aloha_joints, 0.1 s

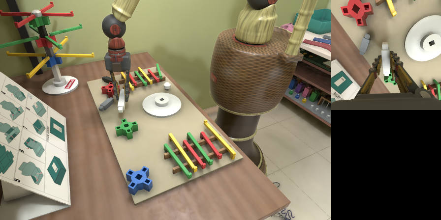R joints -7 42 13 90 7 33 -75, 663 99 94, 2 7 -100, -98 22 0, 24. Torso joints 261. Base. Camera 685 897 634, -20 -76 -62, -97 25 0
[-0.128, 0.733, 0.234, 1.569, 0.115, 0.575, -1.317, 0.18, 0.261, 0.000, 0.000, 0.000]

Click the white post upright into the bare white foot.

[-0.239, 0.711, 0.224, 1.585, -0.255, 0.698, -0.987, 0.00, 0.261, 0.000, 0.000, 0.000]
